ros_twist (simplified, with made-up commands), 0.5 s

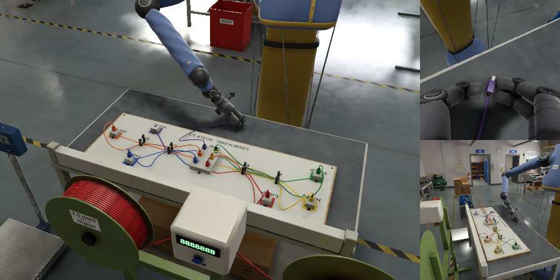R 428 -266 14, -25 52 -82, 77 62 15, 21, tips 0 -23 159, 15 22 160, -15 21 160. Base. Camera 1975 -197 1184, -76 -10 -64, -13 99 0

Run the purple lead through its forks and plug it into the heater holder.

twist: {linear: {x: 0.000, y: 0.001, z: -0.003}, angular: {x: 0.00, y: 0.00, z: 0.00}}
gripper: {position: 0.022}
thumb: {thumb_x: 0.000, thumb_y: 0.000, thumb_z: 0.000}
index: {index_x: 0.000, index_y: 0.000, index_z: 0.000}
middle: {middle_x: 0.000, middle_y: 0.000, middle_z: 0.000}
cmd_vel: {linear: {x: 0.000, y: 0.000}, angular: {z: 0.000}}
